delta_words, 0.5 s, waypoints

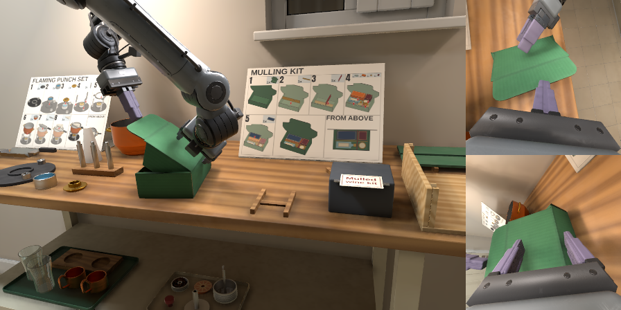R -113 239 851, -35 44 83, 68 73 -11, 80. L -258 151 867, 38 88 -29, -60 -1 -80, 0. Base. Camera 336, -2 30 95, 100 6 0

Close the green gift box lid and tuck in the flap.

R left 1 down 1 tipright 1 close 1 L left 4 down 48 away 3 tipnear 12 tipright 16 open 3 B500500500
